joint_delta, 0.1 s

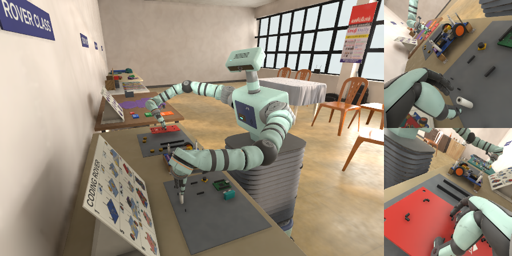R joints 103 72 -122 56 -50 105 45, 523 -406 50, -31 0 -95, -1 100 0, 34, tips 14 8 93, 12 72 92, 6 38 54. L joints 74 58 -41 56 143 -108 -45, 622 307 69, 0 0 -100, 0 100 0, 30, tips 13 -18 105, 20 -61 105, 5 -61 106. Torso joints 137. Base. Camera 793 930 560, -31 -88 -35, -94 34 -1

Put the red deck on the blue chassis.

R500500500500500500500485t500518495i503478493m500500500 L497501501504498503500501t500500500i500500500m500501500 B500500500
